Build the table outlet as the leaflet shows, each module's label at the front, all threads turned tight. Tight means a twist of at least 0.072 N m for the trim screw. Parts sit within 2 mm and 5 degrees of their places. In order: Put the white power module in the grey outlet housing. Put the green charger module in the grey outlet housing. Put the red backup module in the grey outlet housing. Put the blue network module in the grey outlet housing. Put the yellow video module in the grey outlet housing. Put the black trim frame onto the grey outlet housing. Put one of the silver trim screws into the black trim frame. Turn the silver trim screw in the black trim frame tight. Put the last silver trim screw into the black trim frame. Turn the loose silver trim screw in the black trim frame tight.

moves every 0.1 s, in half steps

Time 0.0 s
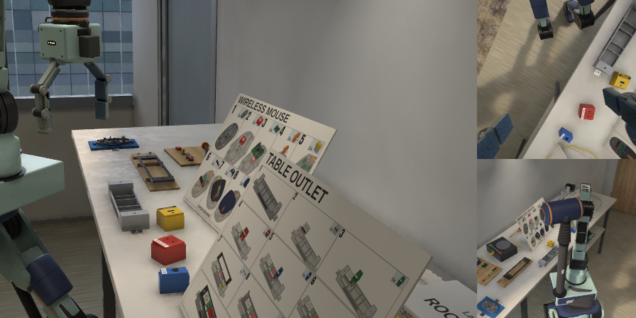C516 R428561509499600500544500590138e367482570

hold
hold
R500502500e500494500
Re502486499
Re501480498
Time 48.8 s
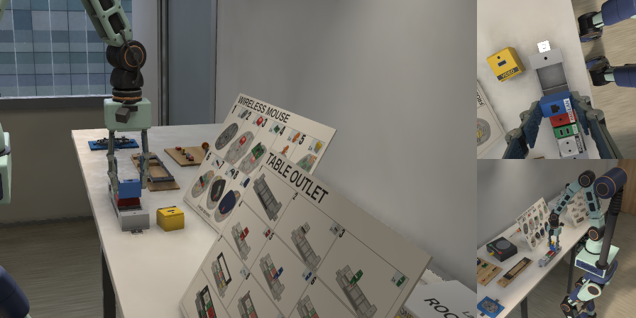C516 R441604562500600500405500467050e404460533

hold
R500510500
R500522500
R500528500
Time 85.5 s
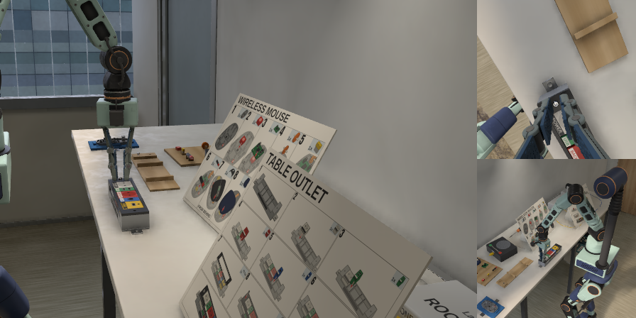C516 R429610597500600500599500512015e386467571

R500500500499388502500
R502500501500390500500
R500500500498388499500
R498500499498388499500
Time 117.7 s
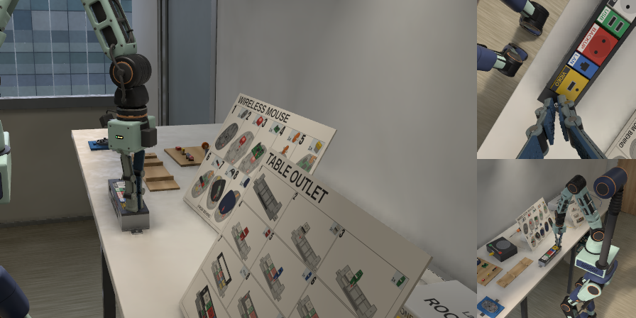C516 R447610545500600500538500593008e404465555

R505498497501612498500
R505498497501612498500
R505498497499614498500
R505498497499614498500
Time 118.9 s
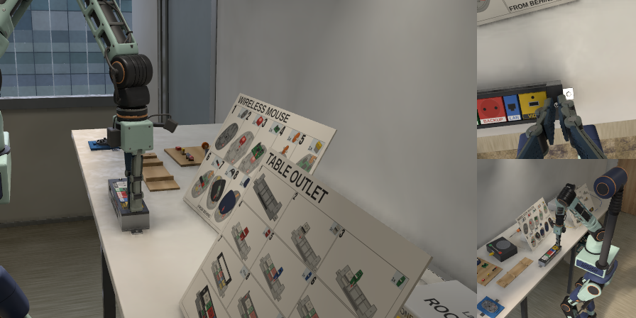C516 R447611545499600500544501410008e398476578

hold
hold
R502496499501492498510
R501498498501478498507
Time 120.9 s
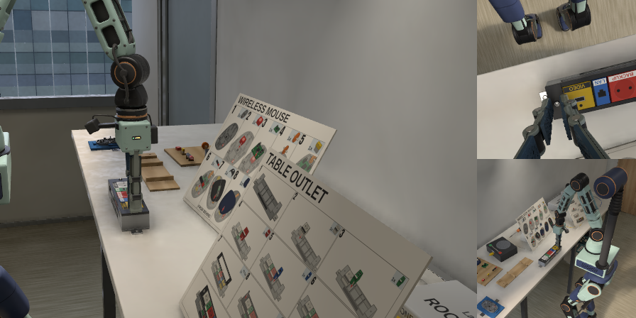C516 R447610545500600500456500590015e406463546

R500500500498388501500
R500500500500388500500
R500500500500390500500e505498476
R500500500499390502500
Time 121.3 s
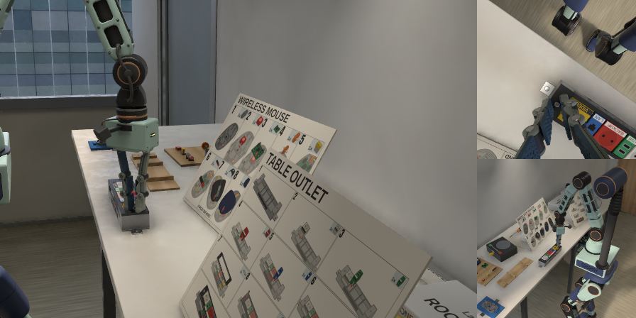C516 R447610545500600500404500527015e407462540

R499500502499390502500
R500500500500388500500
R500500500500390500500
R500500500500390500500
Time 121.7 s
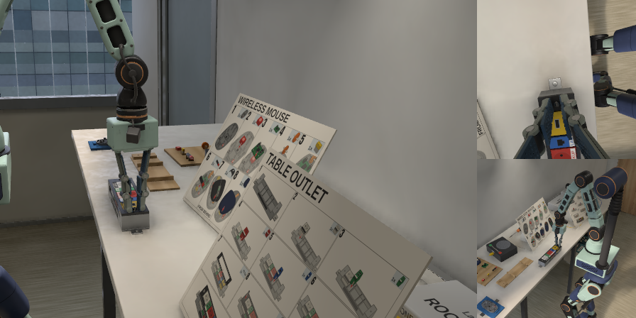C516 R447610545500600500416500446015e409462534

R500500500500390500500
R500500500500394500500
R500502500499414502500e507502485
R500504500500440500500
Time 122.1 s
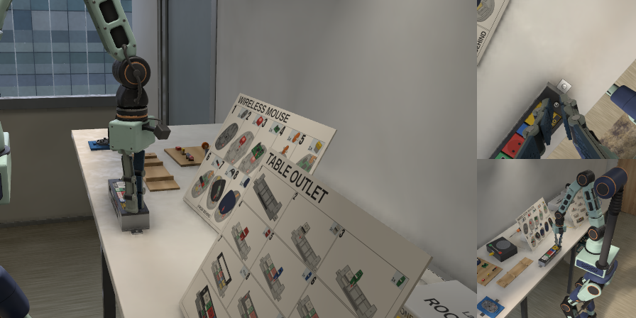C516 R447610545500600500470500405015e410462529

R499504502500468500500
hold
hold
R500502500
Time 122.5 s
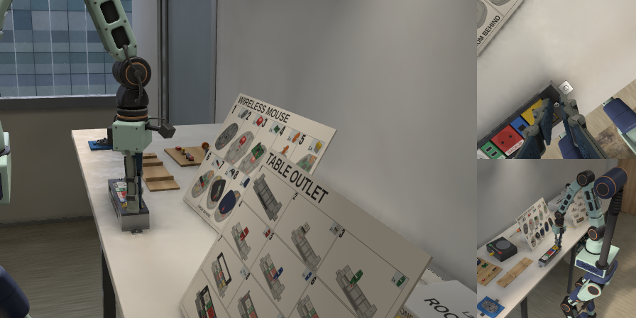C516 R447610545500600500491500400015e410462528

R500500500500504500493
R500500500500508500493
R500500500500520500485
R500500500500558500500
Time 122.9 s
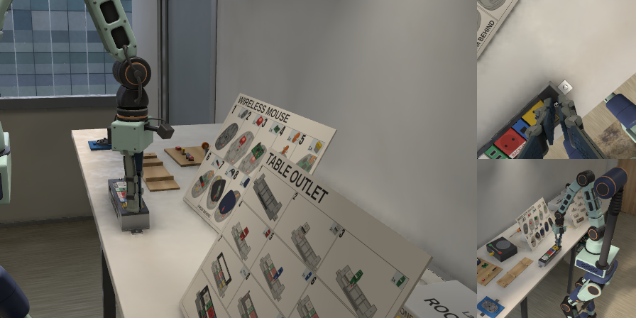C516 R447610545500600500478500402008e410462529

R500500500500594500500
R500500500500610500500
R500500500501612498500
R500500500501612498500
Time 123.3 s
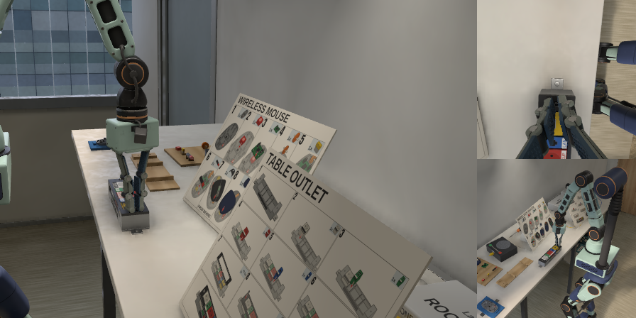C516 R447610545500600500414500449008e409462533

R500500500500612500500
R500500500500612500500
R500500500500612500500e494502534
R500500500500612500500
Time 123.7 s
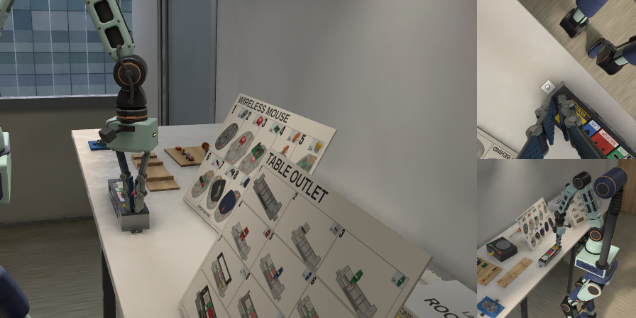C516 R447610545500600500405500530008e407462540

R500500500500612500500
R501500498501610498500
R501500498501610498500
R501500498500612500500
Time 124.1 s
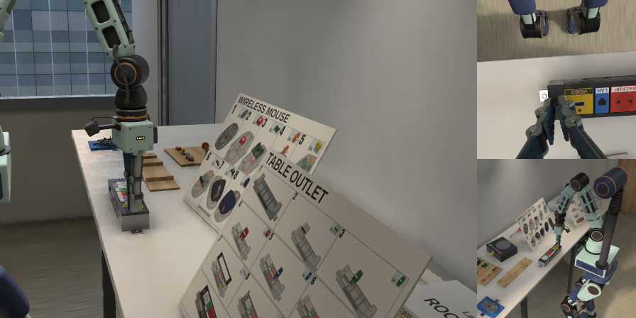C516 R447611545500600500459500591008e406463545

R502500499500612500500
R501500498501612498500
R501500498501610498500e488508538
R502500499501610498500
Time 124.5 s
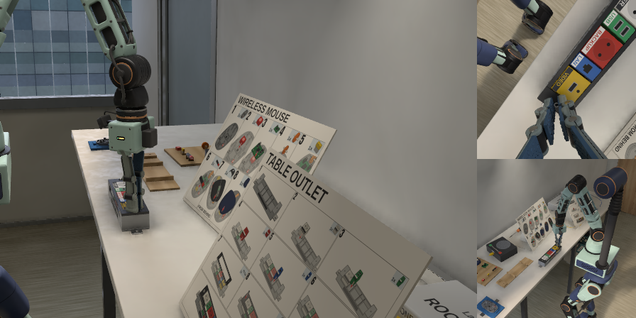C516 R447611545500600500541500591008e404464553

R502500499500610500500
R501500498500610500500
R501500498501612498500
R501500498501614498500
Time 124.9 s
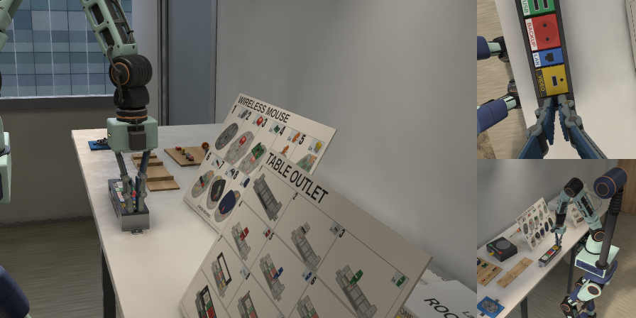C516 R447611545500600501591500541008e402467561

R502500499501612498500
R502500499498610499500e486522552
R502500499501612498500
R501498498501612498500
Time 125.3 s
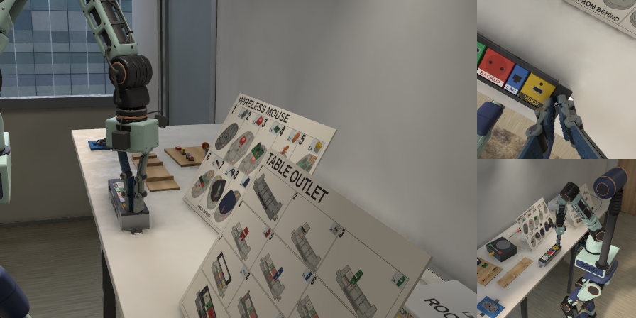C516 R447611545500600501586501449008e400471570

R502498501501608498500e484530552
R502498501499586498500
R502498501498560499500
R502498501500530500500
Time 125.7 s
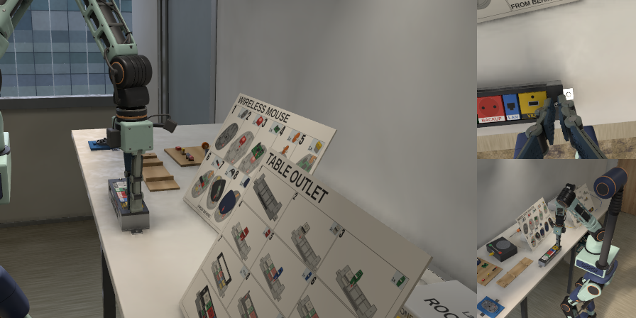C516 R447611545500600500545500411008e397476579

hold
hold
R502498501500492500510
R500498500500478500507
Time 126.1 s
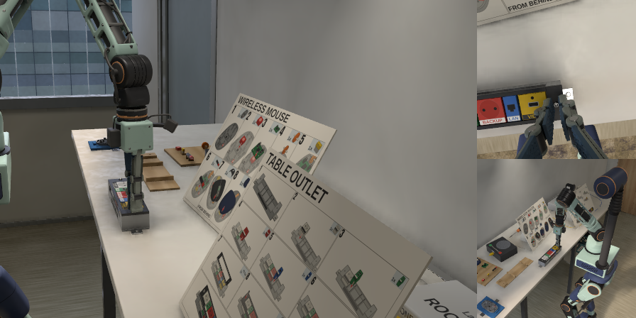C516 R447611545500600500545500411011e398476579

R498498499500442500500
R498500499498408499500
R500500500498390499500
R498500499499388502500
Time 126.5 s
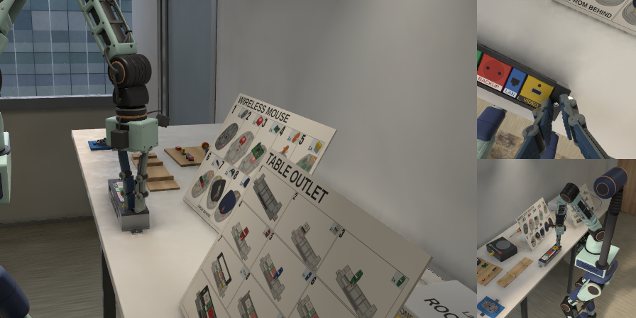C516 R447611545500600500592500462015e399471571

R498500499499388502500
R500500500498388501500e509484463
R500500500498390501500
R500500500499390502500
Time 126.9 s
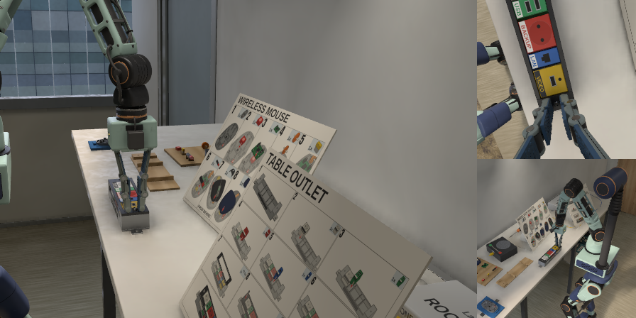C516 R447611545500600500590500543015e401467562

R501500498500390500500
R501500498500388500500
R500500500499388502500
R502500501499388502500e508494473
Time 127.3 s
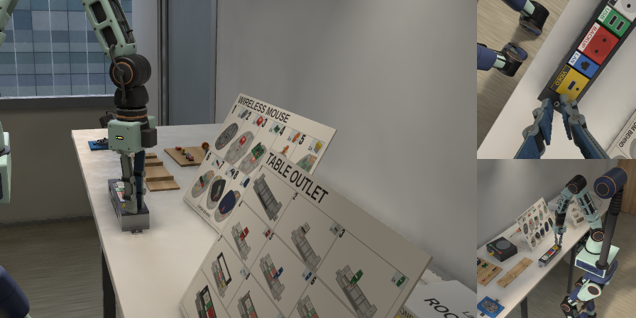C516 R447610545500600500528500596015e404464553

R500500500499388502500
R499500502498388499500
R500500500500390500500
R500500500499388502500
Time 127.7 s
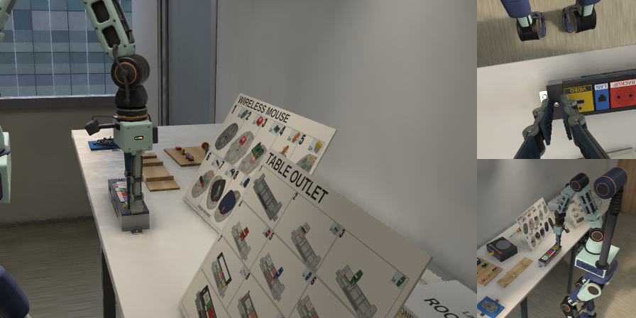C516 R447610545500600500447500585015e405463547

R500500500500388500500
R500500500500388500500
R498500499500390500500
R500500500500390500500
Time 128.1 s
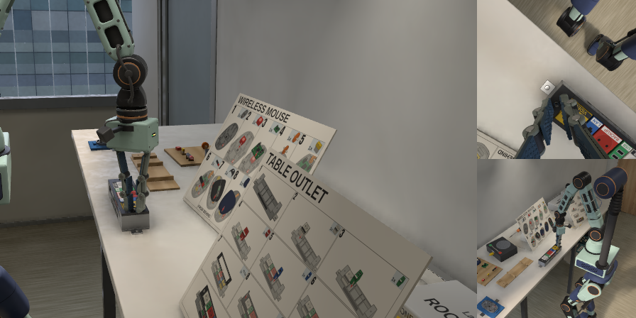C516 R447610545500600500401500517015e407462540

R500500500498390499500
R500500500498388501500e505498483
R500500500499388502500
R500500500500388500500
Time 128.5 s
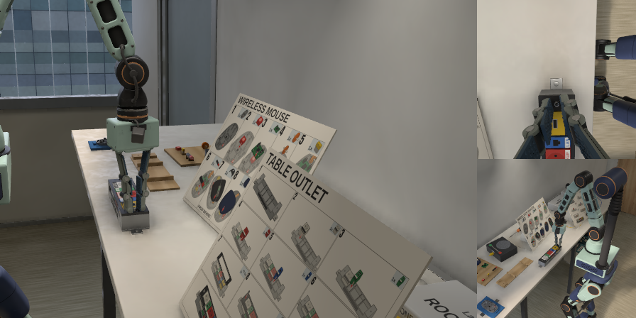C516 R447610545500600500422500438015e409462534

R500500500500390500500
R499500502500392500500
R500500500500414500500
R500502500500440500500
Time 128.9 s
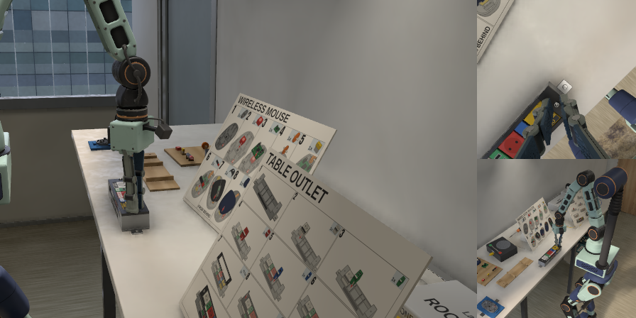C516 R447610545501600500482500402015e410462529

R500502500500470500500
R500500500500490500500
hold
hold
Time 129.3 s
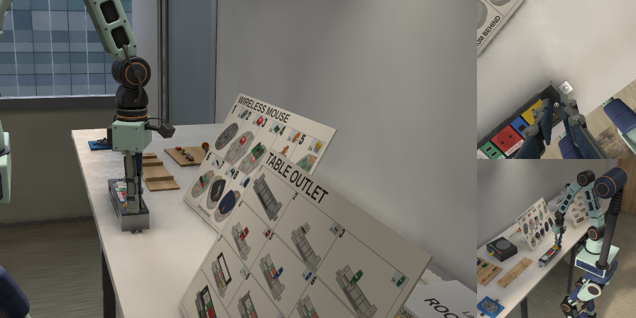C516 R447610545500600500491500400015e410462528

R500500500500510500485
R500500500500522500500
R500500500500556500500e498500520
R500500500500592500500
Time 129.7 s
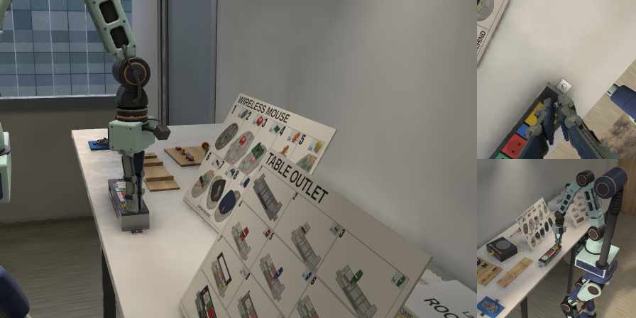C516 R447610545500600500461500408008e410462530

R500500500500610500500
R500500500500610500500
R500500500500612500500
R500500500501612498500
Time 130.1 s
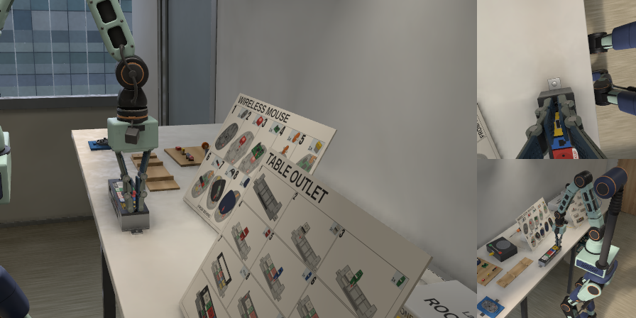C516 R447610545500600500405500468008e409462535

R500500500501612498500
R500500500500612500500e492502533
R500500500500612500500
R500502500500610500500
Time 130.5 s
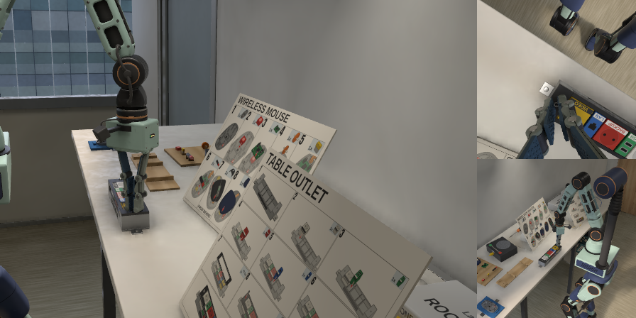C516 R447610545500600500408500540008e407462542

R500502500500610500500
R500500500501612498500
R501502498501612498500
R501502498501612498500
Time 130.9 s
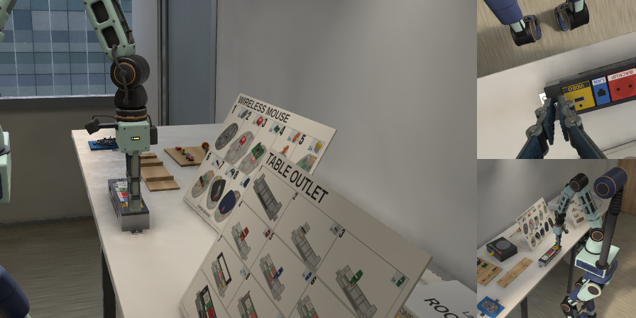C516 R447611545500600500479500598008e405463547

R501500498500610500500e491508537
R501500498500612500500
R501500498501610498500
R501500498501610498500
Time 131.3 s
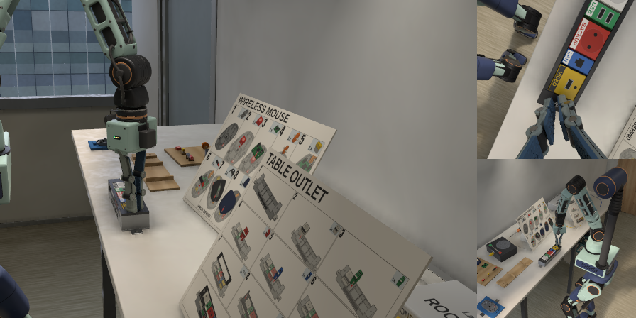C516 R447611545500600500559500581008e404465555

R501500498501612498500
R501500498500612500500e490516547
R501500498500612500500
R501500498501610498500
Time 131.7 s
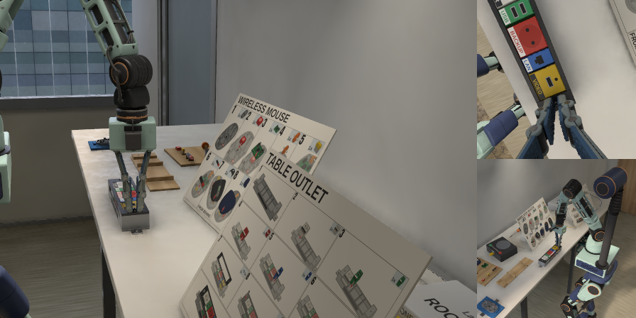C516 R447611545500600501599500511008e402468564

R501500498501612498500
R500500500501612498500
R500500500500612500500e486530554
R500500500500608500500
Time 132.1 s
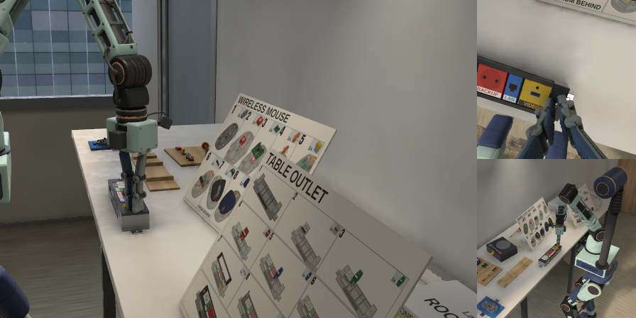C516 R447611545500600501574501433008e399473573

R500500500500586500500
R500500500501558498500
R500500500498530499500
R500500500498510499500
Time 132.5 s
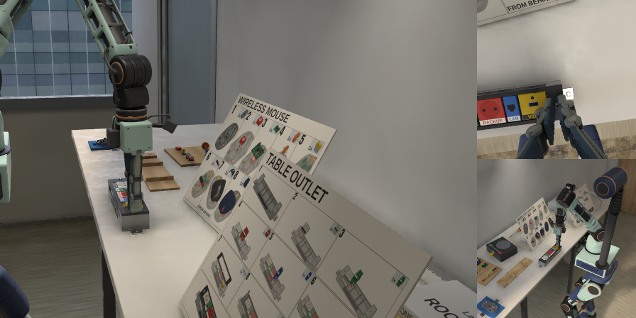C516 R447611545500600500544500410008e397477579

hold
hold
R500498500500492500510
R500498500500478500507
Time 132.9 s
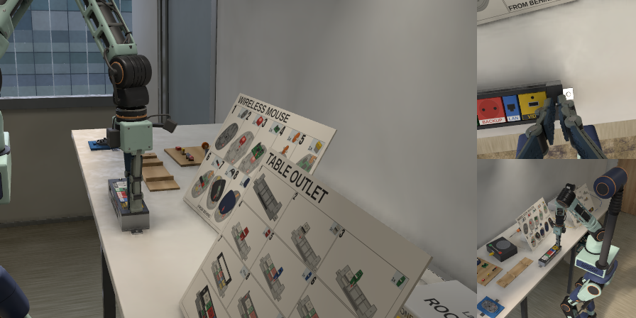C516 R447611545500600500548500412011e397476579

R500498500500444500500
R500498500499408502500
R500498500499390502500e510476459
R501500498498388499500
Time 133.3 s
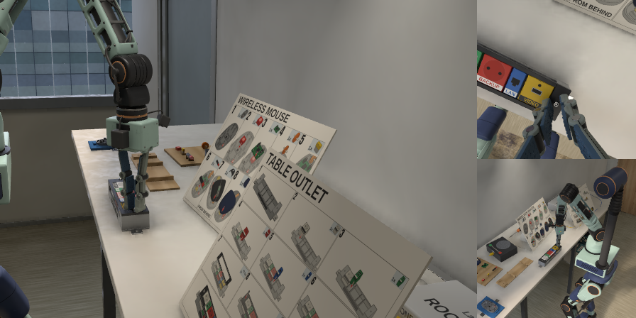C516 R447611545500600500592500461015e399472572

R498502499498388499500
R500500500499388502500
R500500500499388502500
R500500500499388502500
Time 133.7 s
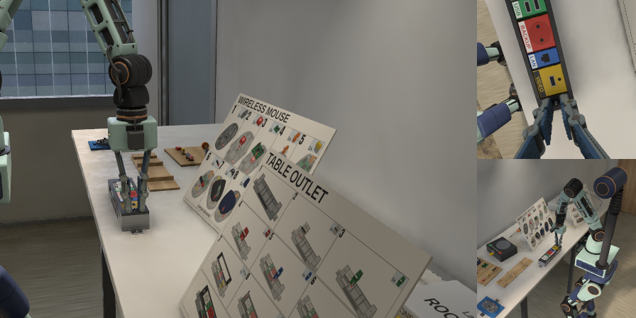C516 R447611545500600500590500543015e402467562

R501498498498388499500
R501500498498388499500
R500500500499390502500e509492469
R499500502499388502500
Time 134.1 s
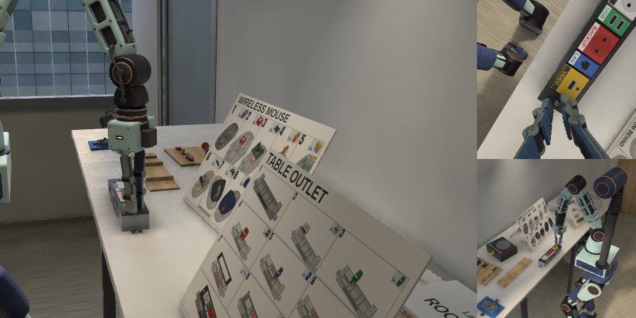C516 R447610545500600500528500596015e404464554

R499500502499388502500
R500500500499390502500
R502500501500390500500
R500500500500388500500
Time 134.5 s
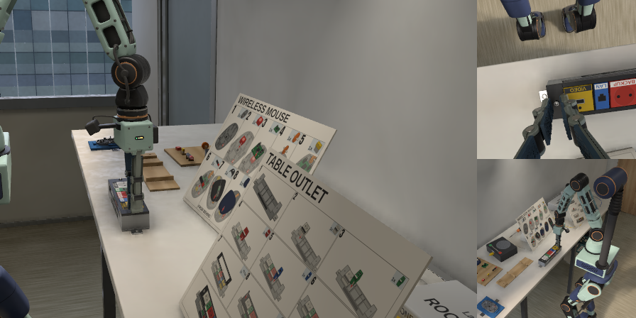C516 R447610545500600500456500590015e406463546

R498500499500388500500
R500498500500388500500
R500500500498388499500e504498480
R500500500498390501500
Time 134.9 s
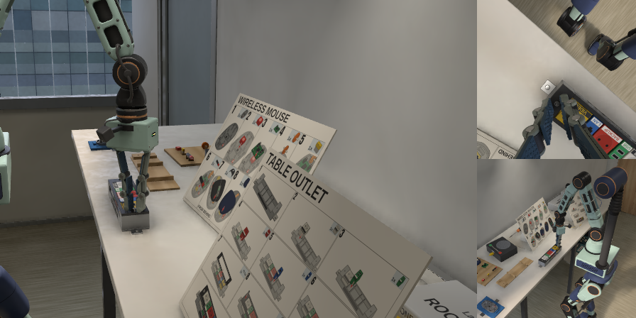C516 R447610545500600500401501516015e407462540

R500500500499390502500
R501500498500390500500
R500500500500388500500
R499500502500388500500
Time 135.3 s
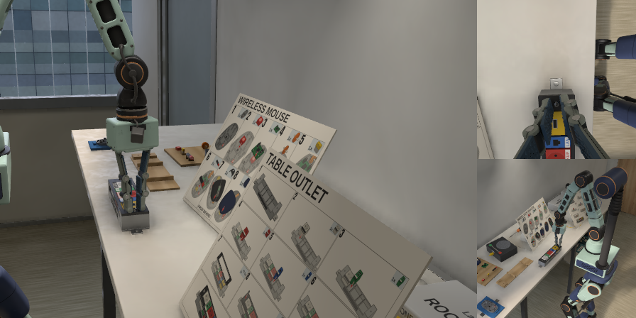C516 R447610545500600500422500437015e409462534

R500500500500388500500
R500500500500394500500e506500481
R500502500500416500500
R500504500500442500500
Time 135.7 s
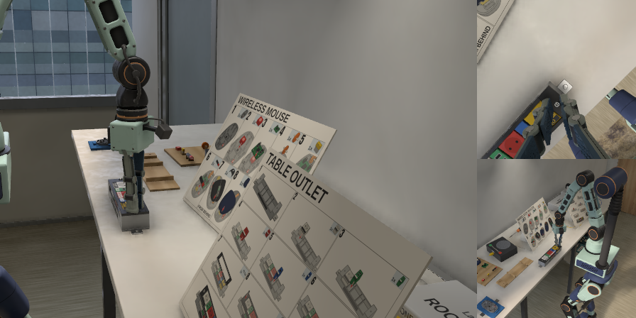C516 R447610545500600500481500402015e410462530

R498502499500470500500
R500502500500490500500
hold
hold
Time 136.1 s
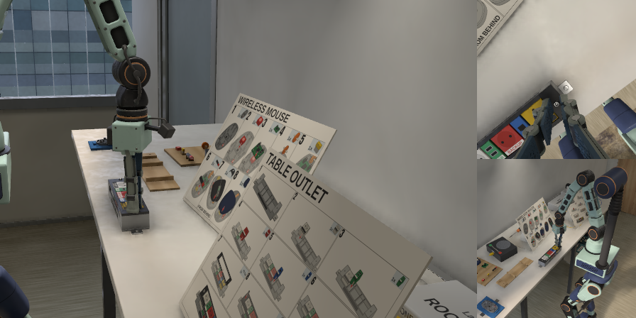C516 R447610545500600500491500400015e410462529

R500502500500508500485
R500502500500522500500
R500502500500558500500
R500500500500594500500
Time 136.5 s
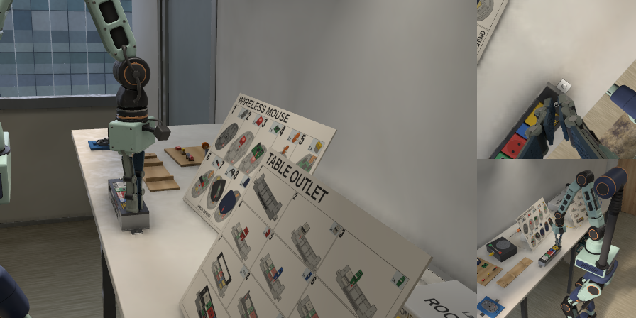C516 R447610545500600500461500408008e410462530

R500500500500610500500
R500500500500612500500
R500500500500612500500
R500500500500612500500
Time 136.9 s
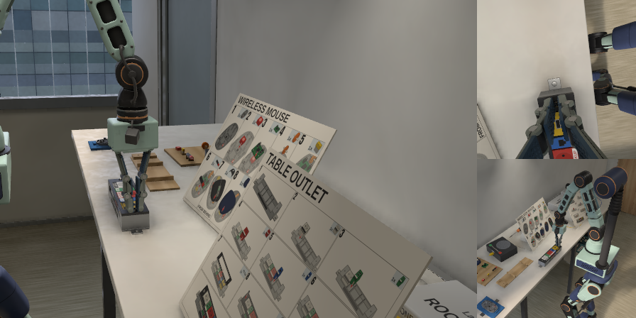C516 R447610545500600500405500468008e409462535

R500502500500612500500
R500502500501610498500
R500502500501612498500e490504534
R500502500500612500500
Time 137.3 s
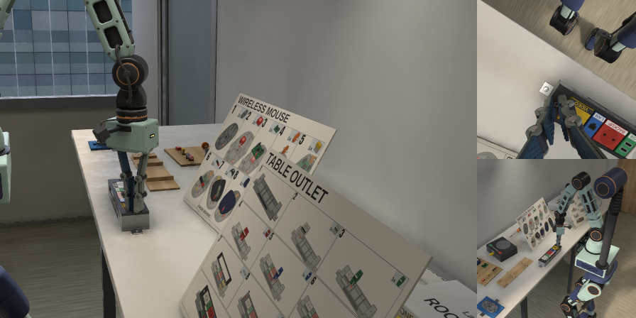C516 R447611545500600500413500549008e407462542

R500502500500612500500
R500502500500612500500
R500502500501612498500
R500502500501612498500
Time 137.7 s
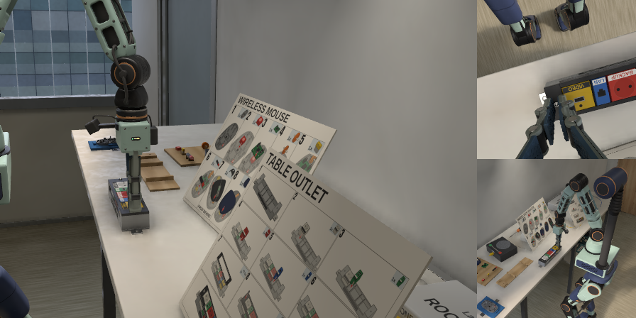C516 R447611545500600500479500598008e405463548

R500502500500612500500
R500502500500610500500
R500502500501612498500e492512541
R501502498501612498500
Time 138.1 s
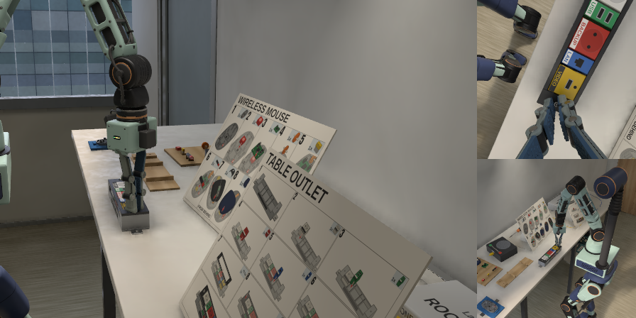C516 R447611545500600500559500581008e403465556

R500502500501612498500
R500502500501612498500
R500502500501612498500
R500502500500612500500
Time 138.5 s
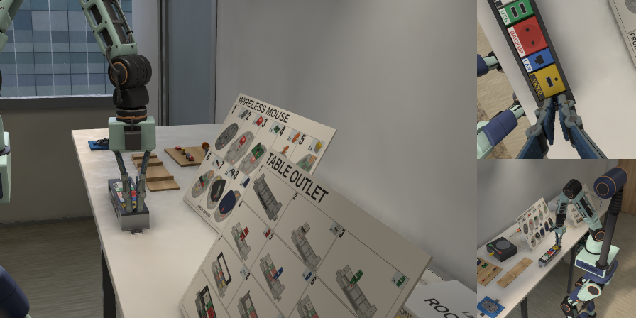C516 R447611545500600500598500521008e401468564

R500502500500612500500e489526551
R500502500501610498500
R500502500501612498500
R500502500501608498500
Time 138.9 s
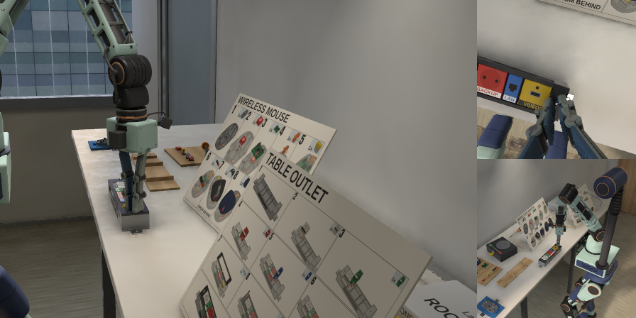C516 R447611545500600500574500433008e399473574

R500502500500584500500e490526541
R500502500500560500500
R500502500500530500500
R500502500500510500500
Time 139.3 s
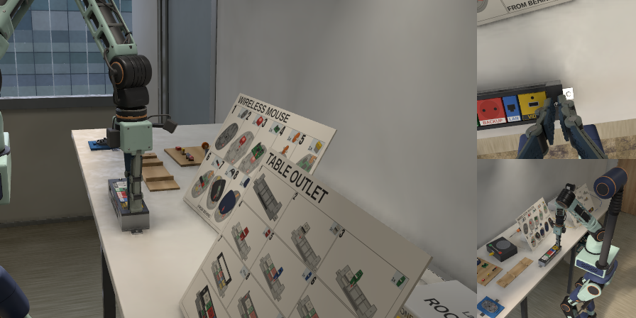C516 R447611545500600500544500410008e397477580

hold
hold
R500500500500492500510
R500496500500478500506
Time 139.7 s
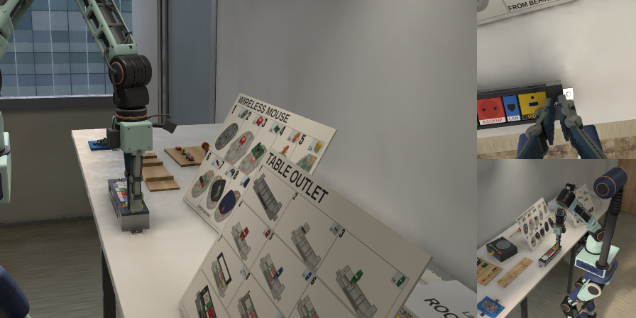C516 R447611545500600500547500412011e397477580

R500496500500442500500
R500500500498408499500
R501500498498392501500
R500500500498388501500e512476460
